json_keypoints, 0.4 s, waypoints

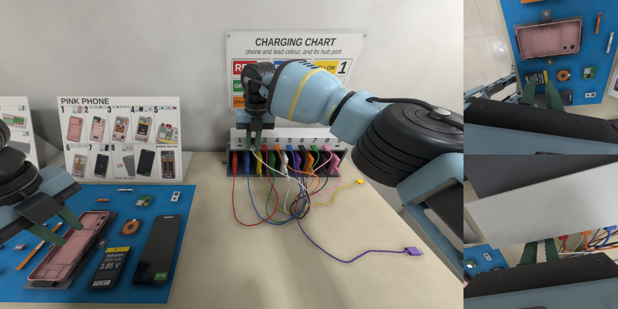R 645 -69 136, -2 0 -100, 0 -100 0, 16. L 363 320 127, 0 0 -100, 94 -34 0, 21. Base. Head 0 37. Camera 216 0 427, 80 0 -61, 0 -100 0
{"right": {"points": [647.3, -69.0, 256.0, 644.9, -51.4, 136.0, 644.8, -87.1, 136.0]}, "left": {"points": [363.8, 319.7, 247.0, 382.4, 312.9, 126.9, 344.1, 326.8, 127.0]}, "base": [0.0, 0.0, 0.000], "head": [0.000, 0.650]}

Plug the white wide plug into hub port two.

{"right": {"points": [648.9, -69.2, 255.6, 647.1, -44.0, 135.6, 646.8, -94.7, 135.6]}, "left": {"points": [364.3, 319.8, 246.5, 382.9, 312.9, 126.4, 344.6, 326.8, 126.6]}, "base": [0.1, 0.0, 0.000]}
